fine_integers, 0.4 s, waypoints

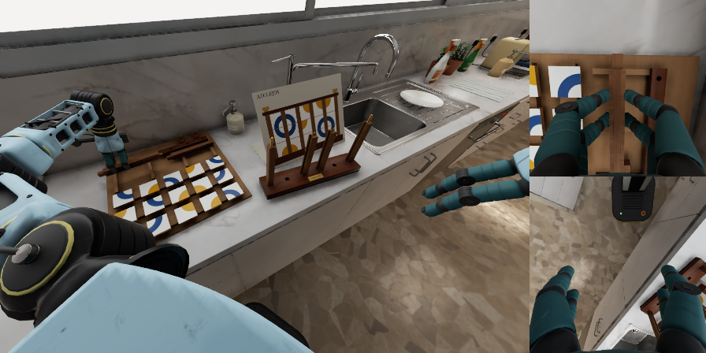R 379 -149 1244, 0 -1 -100, 0 100 -1, 112, tips 19 -66 131, 19 66 131, -19 66 131, -19 -66 131. L 233 730 1006, -20 9 -98, 44 90 0, 13, tips 19 14 130, 19 -16 131, -19 -14 130, -19 12 130. Base. Head 32 49. Camera 117 56 1468, 56 34 -75, 52 -85 1
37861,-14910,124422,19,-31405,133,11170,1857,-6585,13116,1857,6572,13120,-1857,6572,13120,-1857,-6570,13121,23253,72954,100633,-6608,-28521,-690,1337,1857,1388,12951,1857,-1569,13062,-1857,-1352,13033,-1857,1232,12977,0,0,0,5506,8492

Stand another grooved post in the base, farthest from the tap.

38043,-15971,124222,8,-31407,-4,11170,1857,-6583,13116,1857,6567,13123,-1857,6567,13123,-1857,-6567,13123,23330,72062,101233,-6658,-28501,-717,0,1857,-1076,11558,1857,2331,10262,-1857,2344,10484,-1857,-2268,10678,1269,-9361,-11,5496,8492
